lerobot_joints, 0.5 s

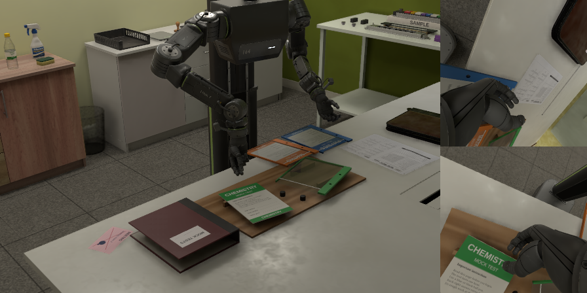R joints 77 58 -107 95 69 -55 -123, 527 -334 79, 74 -13 -66, -65 12 -75, 20, tips 13 23 105, 20 55 105, 5 56 105, -8 34 56, -18 33 51. L joints -49 27 -9 133 -34 -28 -135, 329 237 108, 98 -12 13, -14 -10 98, 23, tips 13 -22 104, 18 -57 105, 4 -57 105, -11 -57 102, -23 -59 92. Torso joints 751. Base. Camera 1984 -1173 920, -81 43 -41, 48 88 -3
{"right_j1.pos": 76.7, "right_j2.pos": 57.8, "right_j3.pos": -107.4, "right_j4.pos": 94.9, "right_j5.pos": 68.7, "right_j6.pos": -55.2, "right_j7.pos": -123.3, "right_grip.pos": 25, "right_thumb_x.pos": 12.9, "right_thumb_y.pos": 22.7, "right_thumb_z.pos": 104.7, "right_index_x.pos": 20.0, "right_index_y.pos": 55.2, "right_index_z.pos": 105.4, "right_middle_x.pos": 5.0, "right_middle_y.pos": 55.7, "right_middle_z.pos": 105.5, "right_ring_x.pos": -8.1, "right_ring_y.pos": 33.6, "right_ring_z.pos": 56.0, "right_little_x.pos": -18.2, "right_little_y.pos": 32.9, "right_little_z.pos": 50.6, "left_j1.pos": -49.0, "left_j2.pos": 27.4, "left_j3.pos": -8.6, "left_j4.pos": 133.2, "left_j5.pos": -34.2, "left_j6.pos": -28.4, "left_j7.pos": -134.8, "left_grip.pos": 28, "left_thumb_x.pos": 13.0, "left_thumb_y.pos": -21.8, "left_thumb_z.pos": 104.4, "left_index_x.pos": 18.1, "left_index_y.pos": -57.0, "left_index_z.pos": 104.9, "left_middle_x.pos": 3.7, "left_middle_y.pos": -56.8, "left_middle_z.pos": 104.8, "left_ring_x.pos": -11.0, "left_ring_y.pos": -56.6, "left_ring_z.pos": 101.7, "left_little_x.pos": -22.8, "left_little_y.pos": -59.0, "left_little_z.pos": 91.7, "t1.pos": 751.2, "forward.pos": 0.0, "left.pos": 0.0, "turn_left.pos": 0.0}

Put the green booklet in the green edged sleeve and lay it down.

{"right_j1.pos": 71.0, "right_j2.pos": 51.7, "right_j3.pos": -107.4, "right_j4.pos": 83.4, "right_j5.pos": 69.7, "right_j6.pos": -49.2, "right_j7.pos": -127.2, "right_grip.pos": 25, "right_thumb_x.pos": 13.1, "right_thumb_y.pos": 22.5, "right_thumb_z.pos": 104.8, "right_index_x.pos": 20.4, "right_index_y.pos": 55.3, "right_index_z.pos": 105.8, "right_middle_x.pos": 4.9, "right_middle_y.pos": 55.9, "right_middle_z.pos": 105.6, "right_ring_x.pos": -8.1, "right_ring_y.pos": 33.6, "right_ring_z.pos": 56.0, "right_little_x.pos": -18.1, "right_little_y.pos": 32.9, "right_little_z.pos": 50.7, "left_j1.pos": -49.0, "left_j2.pos": 27.4, "left_j3.pos": -8.5, "left_j4.pos": 133.2, "left_j5.pos": -34.2, "left_j6.pos": -28.3, "left_j7.pos": -134.7, "left_grip.pos": 28, "left_thumb_x.pos": 13.0, "left_thumb_y.pos": -21.9, "left_thumb_z.pos": 104.4, "left_index_x.pos": 18.1, "left_index_y.pos": -56.8, "left_index_z.pos": 104.9, "left_middle_x.pos": 3.7, "left_middle_y.pos": -57.7, "left_middle_z.pos": 105.1, "left_ring_x.pos": -11.0, "left_ring_y.pos": -56.4, "left_ring_z.pos": 101.7, "left_little_x.pos": -22.9, "left_little_y.pos": -59.2, "left_little_z.pos": 91.8, "t1.pos": 751.2, "forward.pos": 0.0, "left.pos": -0.1, "turn_left.pos": 0.0}
